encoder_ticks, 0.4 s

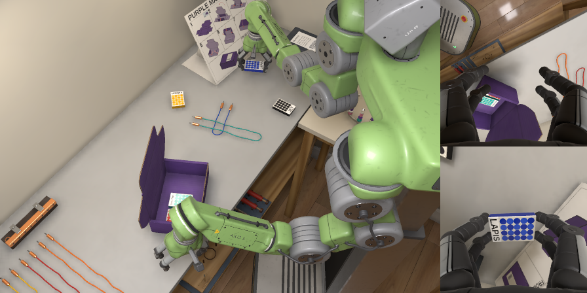R joints 61 -3 67 32 39 -116 -21, 307 -609 851, 0 -1 -100, 100 -3 0, 70, tips 19 -45 147, 18 41 146, -18 41 147, -18 -44 146. L joints 6 -27 64 84 61 -144 -94, 456 222 934, 17 -4 -98, 82 56 12, 80, tips 18 48 146, 18 -48 146, -18 -48 146, -18 48 147. Torso joints 736. Base. Camera 297 644 2043, 7 -58 -81, -99 -11 0
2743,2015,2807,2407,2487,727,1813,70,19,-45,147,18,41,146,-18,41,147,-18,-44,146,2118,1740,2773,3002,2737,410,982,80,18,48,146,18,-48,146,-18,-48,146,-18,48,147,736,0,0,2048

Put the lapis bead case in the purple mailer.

2698,1925,2952,2435,2568,595,1793,55,19,-36,146,18,21,144,-18,23,144,-18,-21,143,2118,1740,2773,3001,2737,410,982,81,18,49,146,18,-48,146,-18,-49,146,-18,48,147,735,0,0,2048
